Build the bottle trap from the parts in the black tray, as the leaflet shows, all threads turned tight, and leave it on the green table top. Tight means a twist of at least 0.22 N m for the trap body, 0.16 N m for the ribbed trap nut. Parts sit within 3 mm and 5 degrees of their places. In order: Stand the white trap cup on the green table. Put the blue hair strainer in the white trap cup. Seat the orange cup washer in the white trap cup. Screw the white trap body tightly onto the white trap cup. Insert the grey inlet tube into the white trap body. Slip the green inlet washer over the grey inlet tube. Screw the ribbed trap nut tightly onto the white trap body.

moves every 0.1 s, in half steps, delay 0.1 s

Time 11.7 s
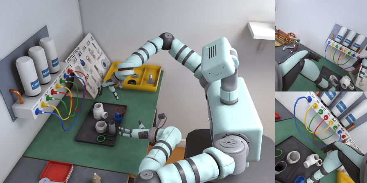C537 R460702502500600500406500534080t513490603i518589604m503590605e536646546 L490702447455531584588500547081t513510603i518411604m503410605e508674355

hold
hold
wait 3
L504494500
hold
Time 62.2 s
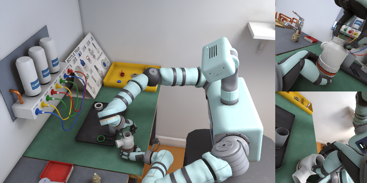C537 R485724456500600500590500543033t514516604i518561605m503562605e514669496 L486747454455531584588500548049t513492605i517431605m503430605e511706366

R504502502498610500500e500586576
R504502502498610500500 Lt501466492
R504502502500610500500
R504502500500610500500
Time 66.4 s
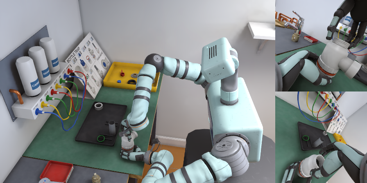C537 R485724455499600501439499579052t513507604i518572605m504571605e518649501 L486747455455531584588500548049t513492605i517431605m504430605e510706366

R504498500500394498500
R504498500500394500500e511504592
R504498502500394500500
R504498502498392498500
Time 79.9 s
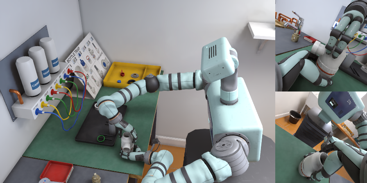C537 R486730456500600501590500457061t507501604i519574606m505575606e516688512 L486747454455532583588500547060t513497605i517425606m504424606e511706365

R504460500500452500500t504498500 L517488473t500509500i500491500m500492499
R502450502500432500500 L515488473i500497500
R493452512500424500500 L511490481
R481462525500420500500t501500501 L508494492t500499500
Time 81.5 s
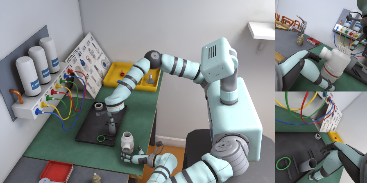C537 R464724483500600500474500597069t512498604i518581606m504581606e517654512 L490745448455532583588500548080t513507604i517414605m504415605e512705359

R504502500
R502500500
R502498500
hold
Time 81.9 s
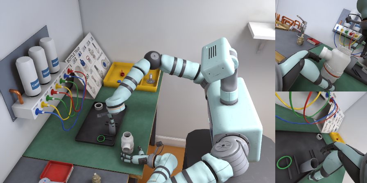C537 R464725483500600500474500596069t512498604i518581606m504581606e517654512 L490745448455532583588500548080t513507604i517414605m504415605e512705359

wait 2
R502516502t500506500i500495500m500495500
R502534504t500512500i500490500m500489500
R502534502t500512500i500489500m500489500
R502524502t500512500i500489500m500488500
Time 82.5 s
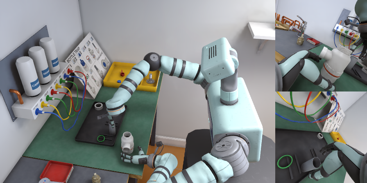C537 R464730484500600500474500596055t513506604i518574606m504574606e516658512 L490745448455532583588500548080t513507604i517414605m504415605e512705359

R502512502t500511500i500489500m500488500
Rt500510500i500489500m500488500
Rt500510500i500487500m500487500
Rt500510500m500494500
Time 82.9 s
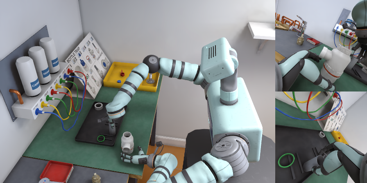C537 R464733484500600500474500596030t513518605i518561606m504560606e516659512 L490745448455532583588500548080t513507604i517414605m504415605e512705359

Rt500498500i500496500m500500499
Rt501506498i499497498m500498498
Rt501512497i499493498m500495498
Ri499494498
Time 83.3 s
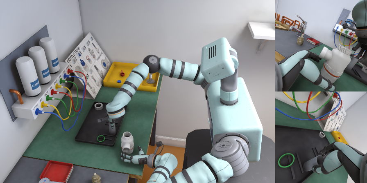C537 R464733484500600500474500596027t513518605i518557606m504558605e516659512 L490745448455532583588500548080t513507604i517414605m504415605e512705359

hold
hold
hold
hold
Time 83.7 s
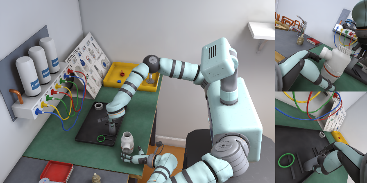C537 R464733484500600500474500596026t513519605i518557605m504557606e516659512 L490745448455532583588500548080t513507604i517414605m504415605e512705359

R504476500
R506452496
R515428485
R526412470
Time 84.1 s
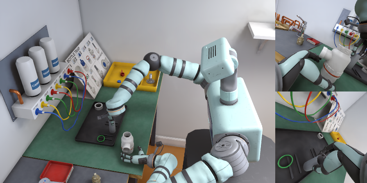C537 R465724482500600500474500596026t513519605i517557605m504557606e518653511 L490745448455532583588500548080t513507604i517414605m504415605e512705359

R539408454i500493498
R551414439t501513497i500492498
R558426427t501515496m500495498
R562440422i500491497
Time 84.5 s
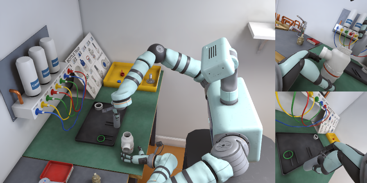C537 R475705469500600500474499596025t513519604i518557605m504557606e522640505 L490745448455532583588500548080t513507604i517414605m504415605e512705359

R558462429t501515496e508482456
R549480441
R530500464
R515514483t501513497i499493498
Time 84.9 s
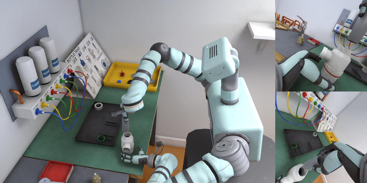C537 R485701457500600501474499596025t512519604i519556605m503557605e523637497 L490745448455532583588500548080t513507604i517414605m504415605e512704359

R506512496t501510498i499494499m500496499
R504506500
R504500502
Rt500510498
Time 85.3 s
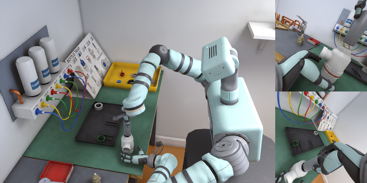C537 R485703456500600500474500596025t513519604i518557605m503557606e523638496 L490745448455532583588500548080t513507604i517414605m504415605e512704359

hold
hold
hold
hold
hold
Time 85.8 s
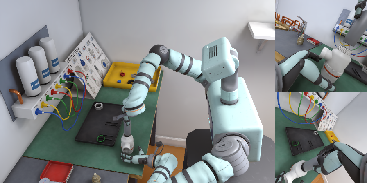C537 R485703456500600500474500596025t512519604i518557605m503557606e523638496 L490745448455532583588500548080t513507604i517414605m504415605e512704359

hold
R502496504
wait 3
R502502500
R500506498502500500500
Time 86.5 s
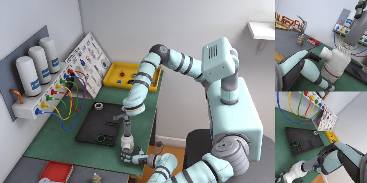C537 R485703456500600500474500596025t512519604i518557605m503557606e523638496 L490745448455532583588500548080t513507604i517414605m504415605e512704359

R500506498
R502504500
R502502502
R502500502
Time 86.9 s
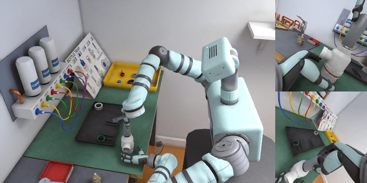C537 R485705456500600501474499596025t512519604i518557605m503557606e522639495 L490745448455532583588500548080t513507604i517414605m504415605e512704359

hold
hold
R502500502
R502502504
R502506504
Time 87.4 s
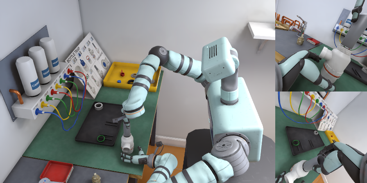C537 R485706456500600501474499596025t512519604i518557605m503557606e522640496 L490745448455532583588500548080t513507604i517414605m504415605e512704359

R502512502
R502518500
R502522500
R504516502
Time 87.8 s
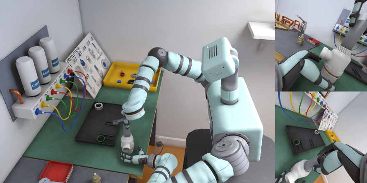C537 R485709456500600501474499596025t512519604i518557605m503557606e521642495 L490745448455532583588500548080t513507604i517414605m504415605e512704359

R504506502
R502500502
hold
hold
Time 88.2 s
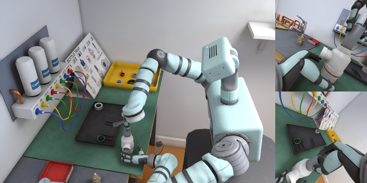C537 R485711456500600501474499596025t512519604i518557605m503557605e520643495 L490745448455532583588500548080t513507604i517414605m504415605e512704359

Rt500508498i499495498m500497499
Rt500503500i500498500m500499500
R504496502t500499500i500501500m500501500
Rt500499500i500502500m500502500
R502498502t500498500i500502500m500502500
R502496502t500498500i500503500m500503500
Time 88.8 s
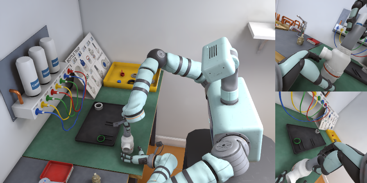C537 R485711456500600501474499596029t512517604i518559605m503559606e520643495 L490745448455532583588500548080t513507604i517414605m504415605e512704359

R502480502t500495500i500507500m500506500
R502464502500498500500t501490500i500511500m500511500
R494456504500494500500t501486500i500515500m500515500
R482458509502490498500t501489500i500512500
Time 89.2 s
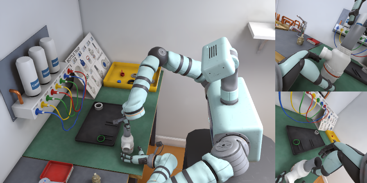C537 R484705456500600501472499596049t512508605i518570606m503570606e522639496 L490745448455532583588500548080t513507604i517414605m504415605e512704359

R465478516504480494500t500494500
R451502521506472492500
R439524525509466489500
R431540528509460489500e480542501
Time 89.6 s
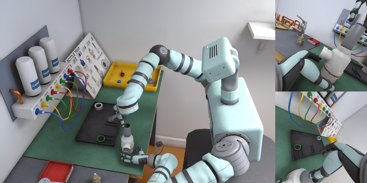C537 R474705460507600507453497588062t512502605i518577606m503576606e522640496 L490745448455532583588500548080t513507604i517414605m504415605e512704359

R429554528512458491500e476556505 Le500502500
R431566528512460493500
R433578528512462495500
R437588528512462495500
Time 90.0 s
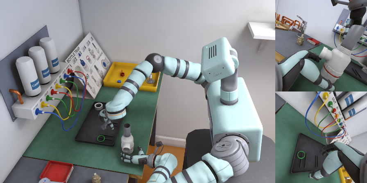C537 R458720467510598518429494570062t512502605i518577606m503576606e517652496 L490745448455532583588500548080t513507604i517414605m504415605e512705359

R449590521510468497500
R465586514506478500500
R482566509502488500500
R496546504
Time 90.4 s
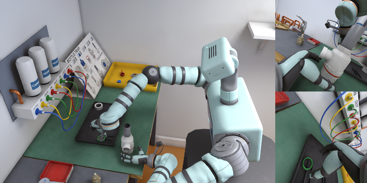C537 R449738470509596525418493556062t512502605i518577606m503576606e515666494 L490745448455532583588500548080t513507604i517414605m504415605e512705359

R500526502500498502500
R502512500
hold
R502500502
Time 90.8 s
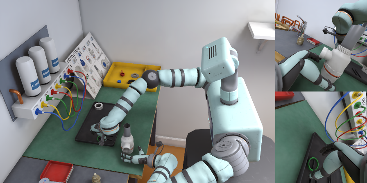C537 R449742470508596525417492556062t512502605i518577606m503576606e514669494 L490745448455532583588500548080t513507604i517414605m504415605e512705359

hold
hold
R504510504500500498500t500502500i500498500m500497500
R506522506t500504500i500496500m500495500
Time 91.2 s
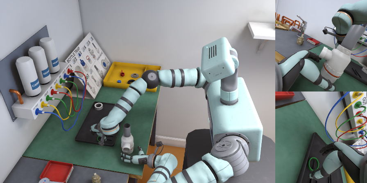C537 R449743471509596525417493556061t512502605i518576606m503576606e514670494 L490745448455532583588500548080t513507604i517414605m504415605e512705359

R506520506500500498500
R504514506t500504500i500496500m500495500
R504506504t500504500i500496500m500495500
Rt500504500i500496500m500495500
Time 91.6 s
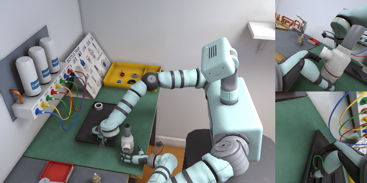C537 R449747471510596525417494556052t512506605i518571606m503570606e514673494 L490745448455532583588500548080t513507604i517414605m504415605e512705359

Rt500504500i500496500m500494500
Rt500504500i500495500m500494500
Rt500504500i500495500m500494500
Rt500504500i500495500m500494500
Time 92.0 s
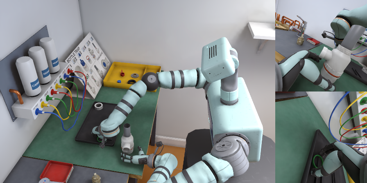C537 R450747471510596525417494556042t512510605i518566606m503563606e514673494 L490745448455532583588500548080t513507604i517414605m504415605e512705359

Rt501504500i500494500m500494500
Rt501504500i500494500m500494500
Rt501500500i500494500m500499500
Rt500501500i500499500m500498499
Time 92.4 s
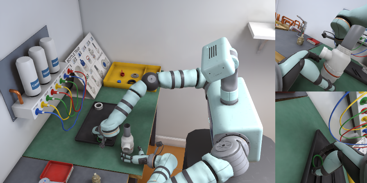C537 R449747471510596525417494556035t512512605i518560606m503559606e514673494 L490745448455532583588500548080t513507604i517414605m504415605e512705359

Rt500506499i500497499m500497498
Rt501509499i500496499m500496499
hold
Rt501509499
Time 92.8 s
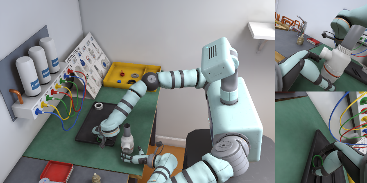C537 R450747471510596525417494556034t512512604i518560605m503558606e514673494 L490745448455532583588500548080t513507604i517414605m504415605e512705359

Rt500508499
hold
R502494502i499495499m501496499
R504476502
R506454500
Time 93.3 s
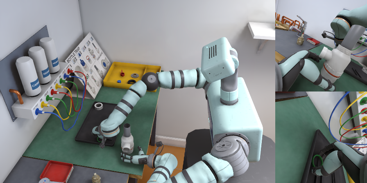C537 R449747471510596525417494556034t512512604i518560605m503558606e514671494 L490745448455532583588500548080t513507604i517414605m504415605e512705359

R514428497498500500500
R526406491496500502500e505438524
R541396486492500502500
R555396481488500503500
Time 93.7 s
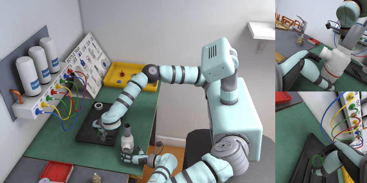C537 R453730470508597523417494556034t512512604i517560605m504558606e516657500 L490745448455532583588500548080t513507604i517414605m504415605e512705359

R567400474486500505500
R576408470484500505500
R586420467482500505500
R588432465482502505500
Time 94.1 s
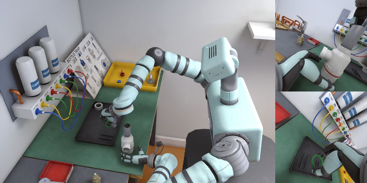C537 R468710463504599512417496556034t512512604i517560605m504558606e522640507 L490745448455532583588500548080t513507604i517414605m504415605e512705359

R580452469484502503500
R569474474486500503500
R545496483492500502500
R522508491496500500500
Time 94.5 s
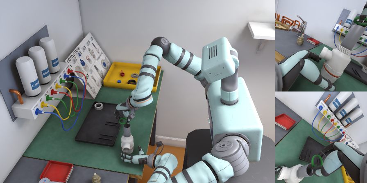C537 R484702456500600501417499556034t512512604i517560605m504558606e525635510 L490745448455532583588500548080t513507604i517414605m504415605e512705359

R508510496
R504506500
hold
hold
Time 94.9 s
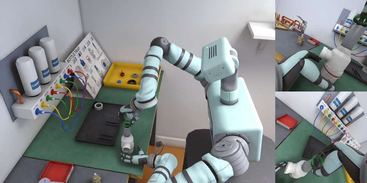C537 R485704456500600500417500556034t512512604i517560605m504558606e525635510 L490745448455532583588500548080t513507604i517414605m504415605e512705359

hold
R500502502502500496500
R498506504506500492500
R500506504
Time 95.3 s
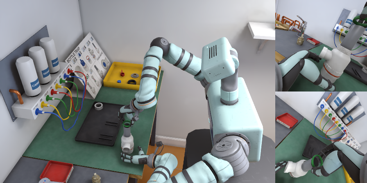C537 R485705456503600502417502556034t512512604i517560605m504558606e524636509 L490745448455532583588500548080t513507604i517414605m504415605e512705359

R502506502
hold
R502500502
Re494512502
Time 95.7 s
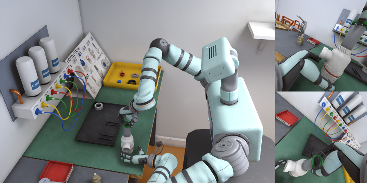C537 R485706456504600503417502556034t512512604i517560605m504558606e524637509 L490745448455532583588500548080t513507604i517414605m504415605e512705359

hold
hold
hold
hold
R502500500
